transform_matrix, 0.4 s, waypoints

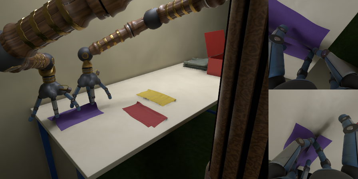R 748 83 56, 0 0 -100, -96 28 0, 0, tips 0 -8 179, 116 0 177, 0 11 179, -116 0 177. L 750 296 56, 0 0 -100, -96 29 0, 0, tips 0 9 181, 115 0 177, 0 -8 181, -124 0 174. Base. Camera -215 594 533, 70 -62 -36, -68 -74 -4
right matrix: -0.277 -0.961 0.003 0.748 -0.961 0.277 -0.004 0.083 0.003 -0.004 -1.000 0.056; gripper: 0.000; thumb: 0.000 -0.008 0.179; index: 0.116 0.000 0.177; middle: 0.000 0.011 0.179; ring: -0.116 0.000 0.177
left matrix: -0.287 -0.958 -0.002 0.750 -0.958 0.287 -0.005 0.296 0.005 0.001 -1.000 0.056; gripper: 0.000; thumb: 0.000 0.009 0.181; index: 0.115 0.000 0.177; middle: 0.000 -0.008 0.181; ring: -0.124 0.000 0.174
base: 0.000 0.000 0.000

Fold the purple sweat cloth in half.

right matrix: -0.277 -0.961 0.003 0.749 -0.961 0.277 -0.005 0.082 0.004 -0.004 -1.000 0.078; thumb: 0.000 0.015 0.164; index: 0.115 0.000 0.177; middle: 0.000 -0.020 0.157; ring: -0.115 0.000 0.178
left matrix: -0.287 -0.958 -0.002 0.749 -0.958 0.287 -0.006 0.296 0.006 0.001 -1.000 0.079; thumb: 0.000 -0.019 0.163; index: 0.116 0.000 0.177; middle: 0.000 0.027 0.156; ring: -0.129 0.000 0.170
